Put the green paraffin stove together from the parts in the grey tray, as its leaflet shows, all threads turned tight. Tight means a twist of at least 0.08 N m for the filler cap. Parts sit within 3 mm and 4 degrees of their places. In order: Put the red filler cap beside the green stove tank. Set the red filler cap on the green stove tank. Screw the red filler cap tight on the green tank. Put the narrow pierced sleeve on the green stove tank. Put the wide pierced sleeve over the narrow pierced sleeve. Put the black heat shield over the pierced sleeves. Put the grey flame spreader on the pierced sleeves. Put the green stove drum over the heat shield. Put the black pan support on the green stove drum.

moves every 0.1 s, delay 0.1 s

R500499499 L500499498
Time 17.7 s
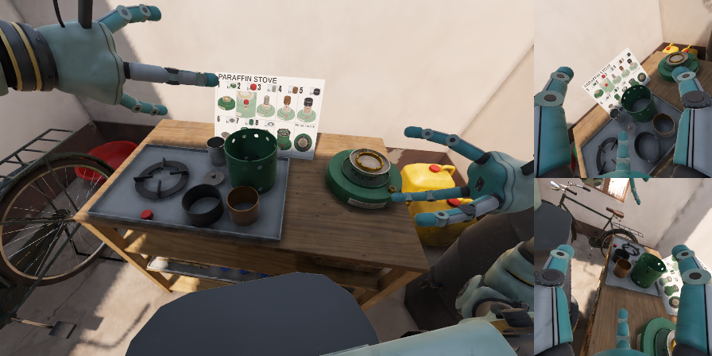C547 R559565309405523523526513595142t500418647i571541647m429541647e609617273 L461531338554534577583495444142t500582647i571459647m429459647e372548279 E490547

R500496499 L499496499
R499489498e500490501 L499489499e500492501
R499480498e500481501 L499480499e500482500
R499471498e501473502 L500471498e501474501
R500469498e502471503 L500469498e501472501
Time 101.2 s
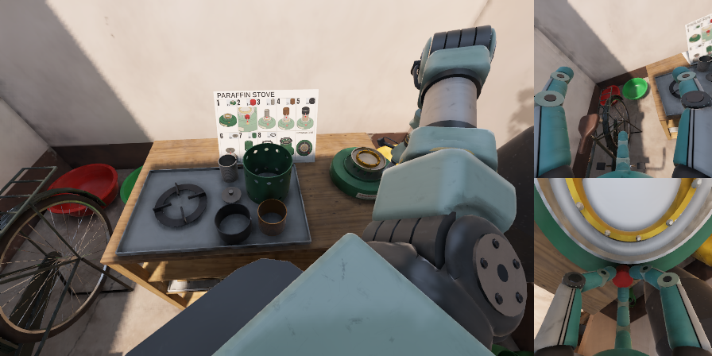C549 R615646380500600499596500529025t500480646i517509646m481511646e579535348 L368530270477535591596495526142t500582647i571459647m429459647e372549159 E462549

R500498498500511500500
R500498498500510500500
R500498498500510500500
R500498498500510500500
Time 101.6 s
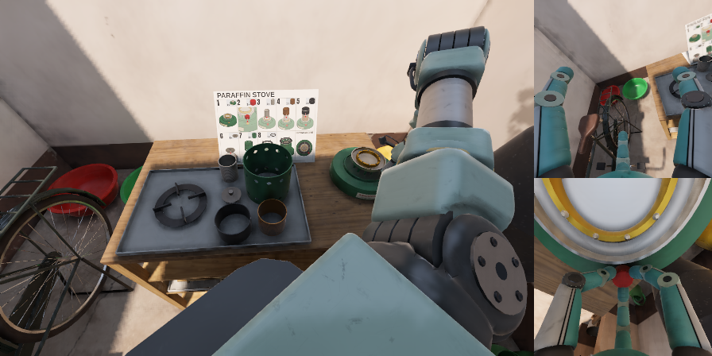C549 R615646380500600499599500516025t500480646i517509646m481511646e578536348 L368530270477535591596495526142t500582647i571459647m429459647e372549159 E462549

R500498498500511500500
R499498498500511500500i480492490
R499498498501510500500
R499498498501510500500
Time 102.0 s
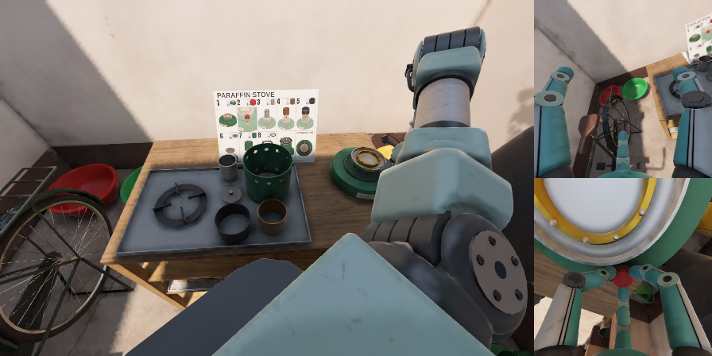C549 R615646379500600499600500503025t500480646i517509646m482512646e577536349 L368530270477535591596495526142t500582647i571459647m429459647e372549159 E462549

R500498499500510500500
R500498499500511500500
R499498499500511500500i479492489m516486490
R499498499500511500500e498499500
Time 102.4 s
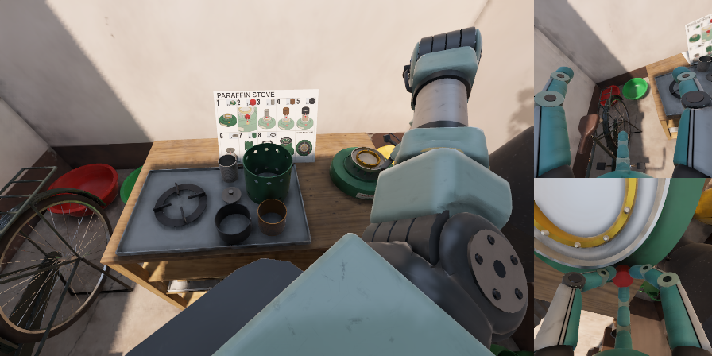C549 R615646380500600500599500490025t500480646i518509647m482512646e576536349 L368530270477535591596495526142t500582647i571459647m429459647e372549159 E462549

R499498499500509500500
R500498499500506500500
hold
hold
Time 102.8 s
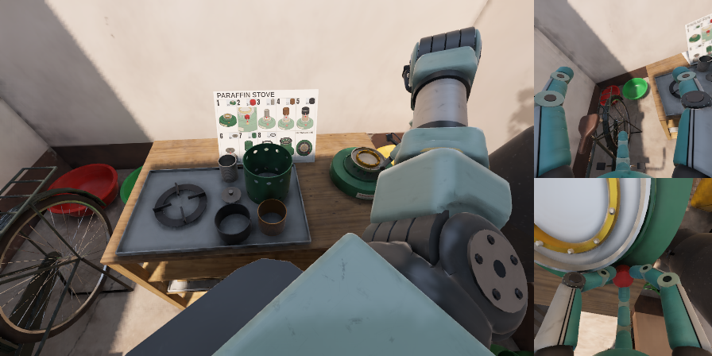C549 R615646380500600499598500480025t500480646i517509647m482512646e576536349 L368530270477535591596495526142t500582647i571459647m429459647e372549159 E462549

Ri479493489m516484490
hold
hold
hold
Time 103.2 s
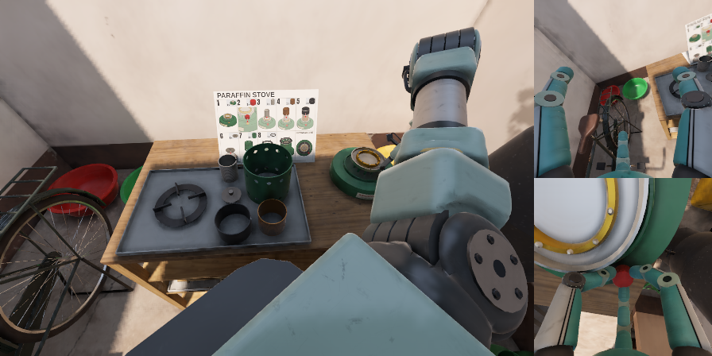C549 R615646380500600499598500480025t500480646i517509647m482512646e577536349 L368530270477535591596495526142t500582647i571459647m429459647e372549159 E462549

hold
R499497498
hold
R499497499500501500500
R499497499i479493489m515484490
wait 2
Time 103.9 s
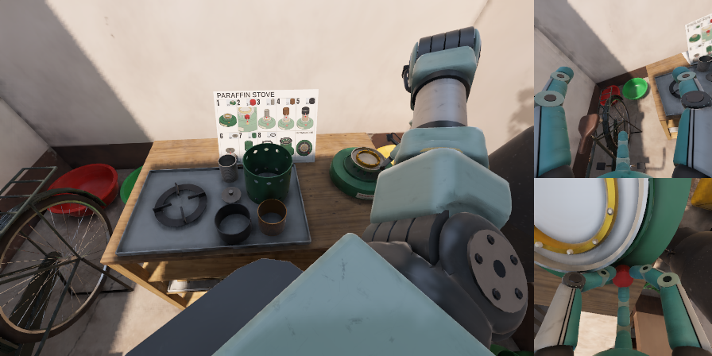C549 R615646379500600499598500480025t500480646i517509647m482512646e576536349 L368530270477535591596495526142t500582647i571459647m429459647e372549159 E462549

Rt500507497i489496495m508492495
Rt500501500i500499500m501500500
Rt500498500i501501500m499501500
Rt500497500i502501500m498501500
Rt500496500i503502500m497501500
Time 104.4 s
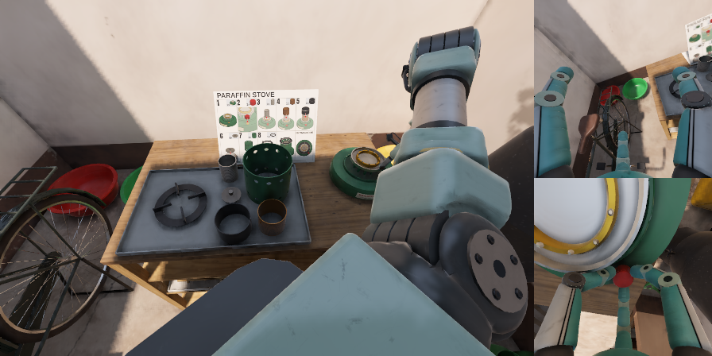C549 R615645380500600499598500479029t500479646i519510647m480514647e576536349 L368530270477535591596495526142t500582647i571459647m429459647e372549159 E462549

Rt500494500i505503499m496501499
Rt500494500
Rt500494500m498500500
Rt500494500i501501500
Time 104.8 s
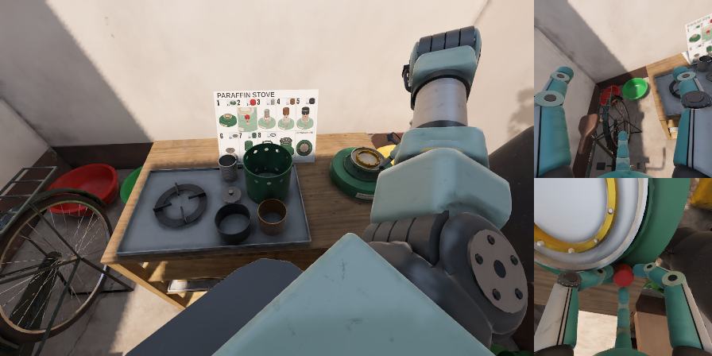C549 R615645380500600499598500479038t500474646i523513646m477515646e576536349 L368530271477535591596495526142t500582647i571459647m429459647e372549159 E462549

Rt500495501
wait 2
R498499500500498499500t500497501
R499499500500494499500
R499499500500489500500
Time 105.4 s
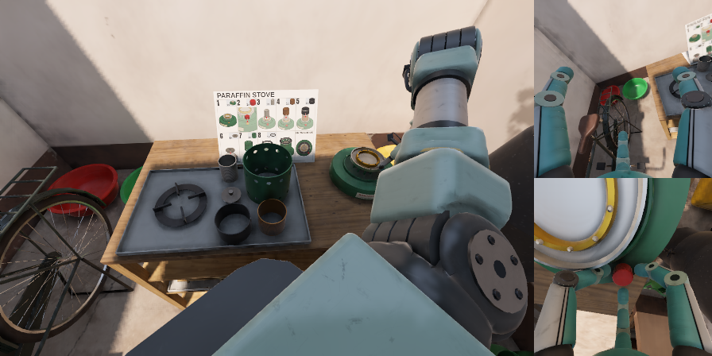C549 R615645379500600499598500481041t500471646i524514646m476514647e576536349 L368530271477535591596495526142t500582647i571459647m429459647e372549160 E462549

R499499500500485500500t500498501
R500499499500482500500t500499501
R500498498500480500500t500502500
R501498498500479500500t500503499
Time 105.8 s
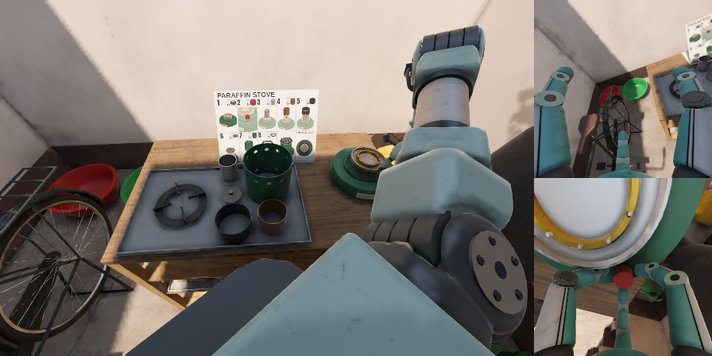C549 R615645380500600500600500500042t500469647i524514646m476514647e578535348 L368530270477535591596495526142t500582647i571459647m429459647e372549159 E462549

R500498498500479500500t500503499
R501498498500479500500e507498496
R500498498500479500500
R500499499500480500500
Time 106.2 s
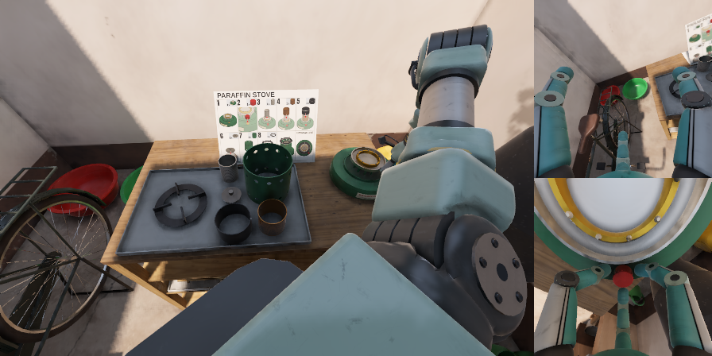C549 R615645379500600499596500527040t500472647i524514646m476514647e580534347 L368530270477535591596495526142t500582647i571459647m429459647e372549159 E462549

R500498499500481500500
R500498499500484500500
R500498499501487500500
R500499498500491500500
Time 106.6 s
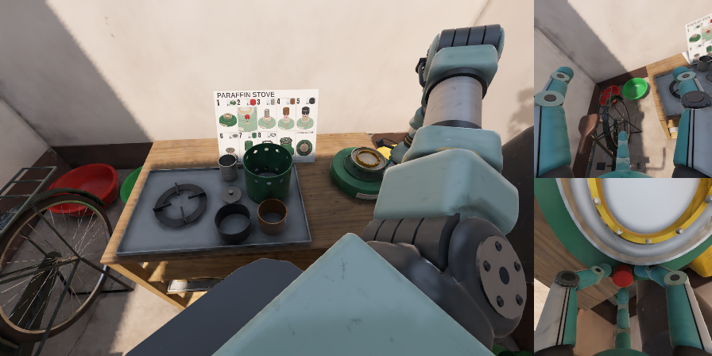C549 R615645380500600499588500548040t500472647i524514646m476514647e581534346 L368530270477535591596495526142t500582647i571459647m429459647e372549159 E462549

R500499498
R500499499500499500500
hold
R500498499
hold
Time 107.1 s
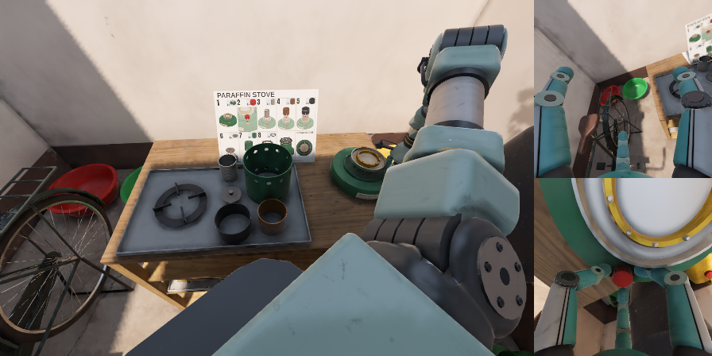C549 R615645380500600500585500553040t500472647i524514646m476514647e582534346 L368530270477535591596495526142t500582647i571459647m429459647e372549159 E462549

Rt500505500i496498500m504497500
R500498498500501500500
R500498499500502500500t500505500i496498500m504497500
R500499499500503500500t500505500i496498500m505497500
R500499499500503500500t500505500i496498500m505497500
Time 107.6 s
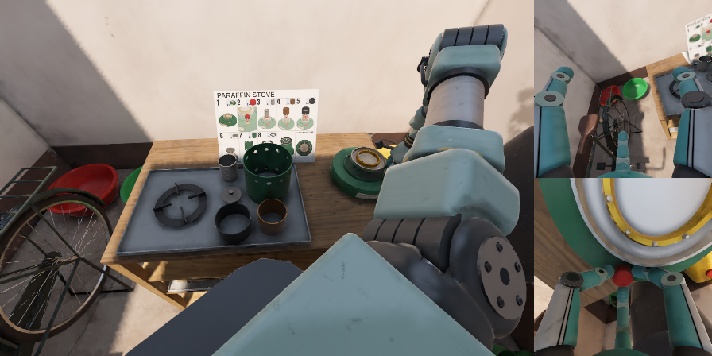C549 R615645380500600499586500551030t500478647i520511646m480512647e581534346 L368530270477535591596495526142t500582647i571459647m429459647e372549159 E462549

R500499499500503500500t500499500i496498500m500500499
R500498499500504500500t500499499i499499500m500500499
R500499499501507500500t500507497i494496497m509494496
R500499499501509500500t500513495i488493493m516491493
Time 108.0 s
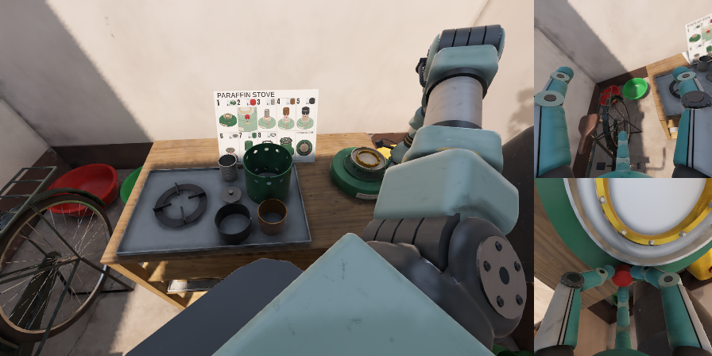C549 R615645380500600499589500546028t500478646i518510647m480512647e581534346 L368530270477535591596495526142t500582647i571459647m429459647e372549159 E462549

R500499498500510500500t500511496i489494494m514491494
R500498499500510500500t500511496i487494494m515490493
R500498499500510500500t500513495i485493493m516488492
R500499499500511500500t500514494i483493491m517486490
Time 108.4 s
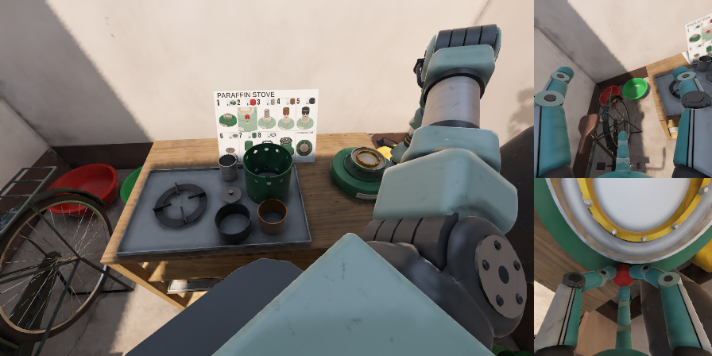C549 R615645380500600500594500535025t500480646i518508646m483513647e580534347 L368530270477535591596495526142t500582647i571459647m429459647e372549159 E462549

R500499499500511500500t500515493i481492490m518485489
R500499499500510500500t500515493m517484489
R500499499501510500500i480494490m516483489
R500499499501509500500m516482489
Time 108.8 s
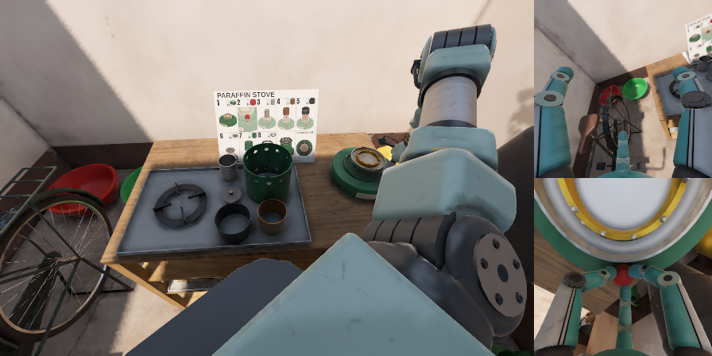C549 R615645380500600500597500523024t500481646i518507646m484514646e579534348 L368530271477535591596495526142t500582647i571459647m429459647e372549160 E462549

R500499499500507500500
R500499499500505500500i480496490
R500500499500504500500t500511495i485499494m511483492
R500502498500504500500t500504499i493502498m505489496
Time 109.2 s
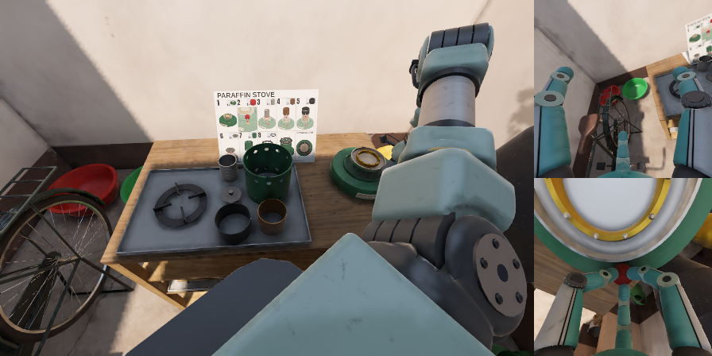C549 R615644380500600500599500515017t500486644i514507644m484511646e579534348 L368530271477534591596495526142t500582647i571459647m429459647e372549160 E462549

R499502499500504500500i495498498m507494497
R499503499500505500500
R500503499500508501500t500500501i497499499m505495498
R500503499500510501500
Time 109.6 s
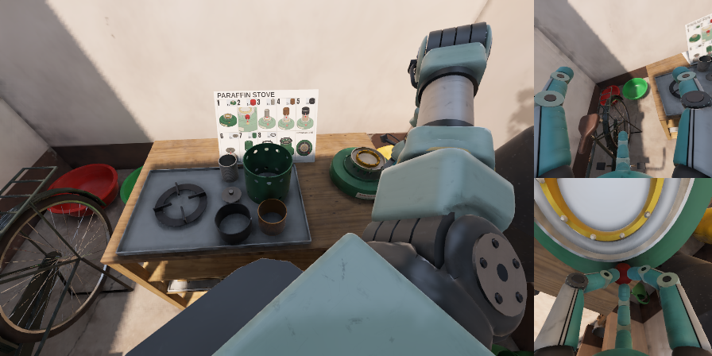C549 R615644380501600500600499509017t500486644i515507645m485511646e578534349 L368530271477534591596495526142t500582647i571459647m429459647e372549160 E462549

R500503499500510500500
R500503499500510500500
R500503499500511500500
R500503499500510500500t500501499i494499498m505493497
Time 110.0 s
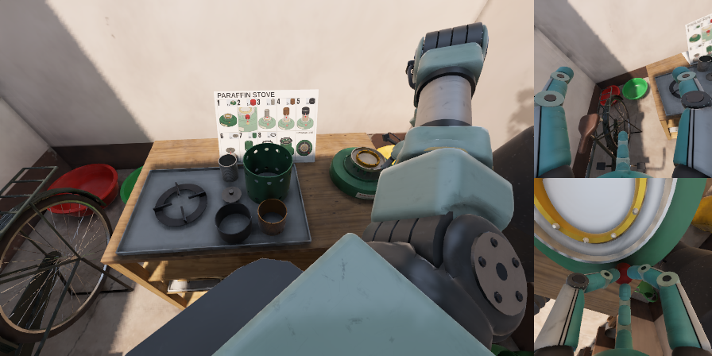C549 R615644380500600500600500497018t500486645i516506645m486512646e577534349 L368530271477535591596495526142t500582647i571459647m429459647e372549160 E462549

R500503500500507500500t500502499i492499497m506492496
R500503499500505500500i491498497m507492496
R500503499500504501500t500503499i490498496m509491495
R500503499500504501500t500504498i489498495m510490494
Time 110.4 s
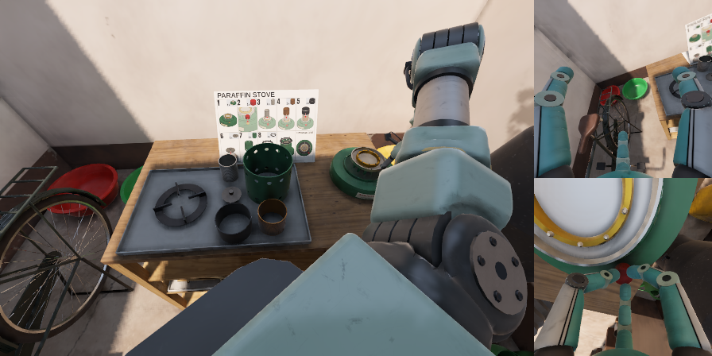C549 R615644380501600500599499489018t500486644i516505645m486513646e577535349 L368530271477534591596495526142t500582647i571459647m429459647e372549160 E462549

R500503499500504501500t500505498i488497495
R500503499500505500500t500506497i487497494m511489493
R500503499500507500500t500507497i486496493m512488492
R500503499500507500500i485496492m513487491
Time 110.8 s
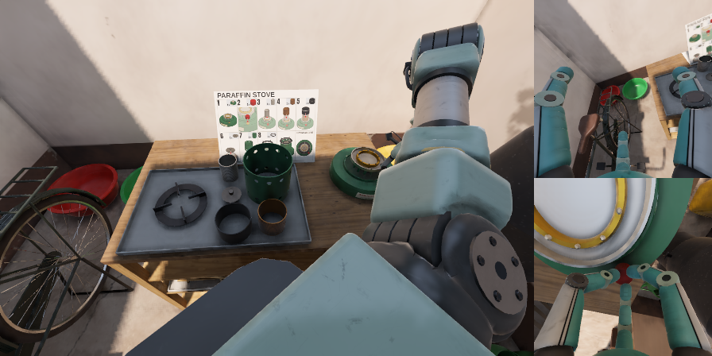C549 R615644380500600500599500484018t500486644i517505645m487513645e576535350 L368530271477534591596495526142t500582647i571459647m429459647e372549160 E462549

Rt500508496i483495492m514486491
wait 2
R500502499t500507497i485495493m513488492
R500501499t500499499i494500497m504494496
R500500499t500490502i504506501m494500500
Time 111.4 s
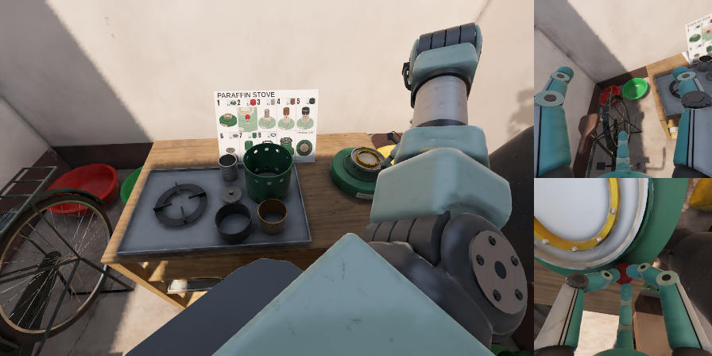C549 R615644380501600500598500480018t500486644i517504645m487514645e576535350 L368530271477534591596495526142t500582647i571459647m429459647e372549160 E462549

Rt500486503i507508502m490502501
R499500499499496500500t500485504i509510503m489502502
R500500498500491500500t500493501i505506501m490501502
R500500499500486500500m496499500
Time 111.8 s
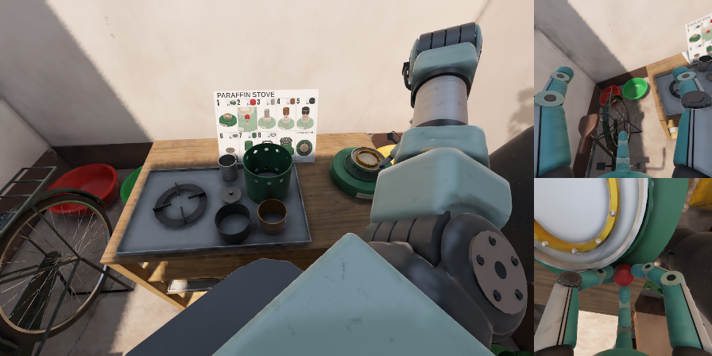C549 R615644380500600500599500484040t500472647i524513647m476515647e576535349 L368530270477535591596495526142t500582647i571459647m429459647e372549159 E462549

R500500498500483500500m499499500
R500500499500481500500t500501500m501499500
R500501499500479500500
R500501499500479500500e509500496
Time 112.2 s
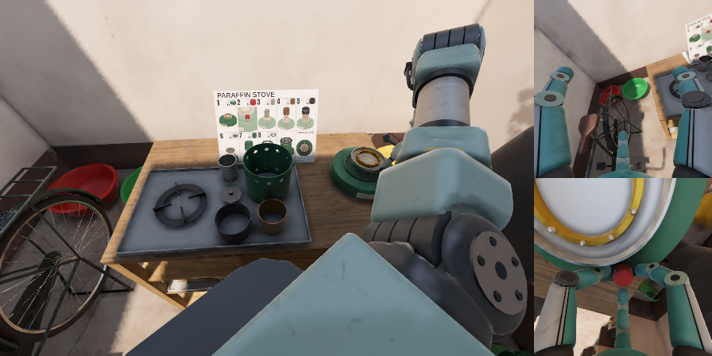C549 R615645380500600500600500504041t500472646i524514646m475514647e578535348 L368530270477535591596495526142t500582647i571459647m429459647e372549159 E462549

R500501498500479500500i500499500
R501500498500480500500
R500500498500482500500
R500499499500485500500
